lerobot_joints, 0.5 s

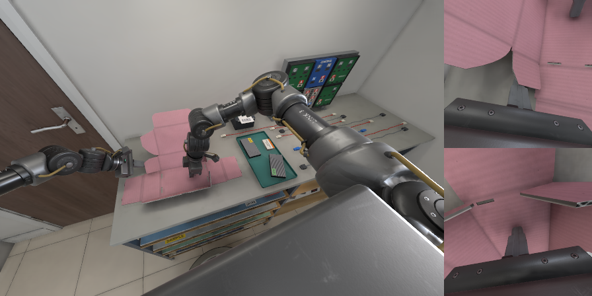R joints 88 14 -111 98 -54 -4 90, 496 -38 17, 3 26 -97, -99 13 0, 0. L joints 80 36 -105 83 -31 10 34, 623 146 31, 22 -62 -75, -92 13 -37, 0. Torso joints 752. Base. Camera 118 -29 605, 60 -26 -75, -39 -92 0
{"right_j1.pos": 88.3, "right_j2.pos": 14.3, "right_j3.pos": -110.7, "right_j4.pos": 97.6, "right_j5.pos": -54.2, "right_j6.pos": -4.1, "right_j7.pos": 89.5, "right_grip.pos": 0, "left_j1.pos": 80.3, "left_j2.pos": 35.8, "left_j3.pos": -105.0, "left_j4.pos": 83.4, "left_j5.pos": -30.7, "left_j6.pos": 10.4, "left_j7.pos": 34.4, "left_grip.pos": 0, "t1.pos": 752.2, "forward.pos": 0.0, "left.pos": 0.0, "turn_left.pos": 0.0}

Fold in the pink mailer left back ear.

{"right_j1.pos": 87.1, "right_j2.pos": 14.1, "right_j3.pos": -111.4, "right_j4.pos": 96.2, "right_j5.pos": -53.2, "right_j6.pos": -4.5, "right_j7.pos": 88.2, "right_grip.pos": 0, "left_j1.pos": 87.5, "left_j2.pos": 27.8, "left_j3.pos": -105.6, "left_j4.pos": 94.1, "left_j5.pos": -45.0, "left_j6.pos": 1.2, "left_j7.pos": 55.0, "left_grip.pos": 0, "t1.pos": 751.9, "forward.pos": -0.1, "left.pos": 0.0, "turn_left.pos": 0.0}
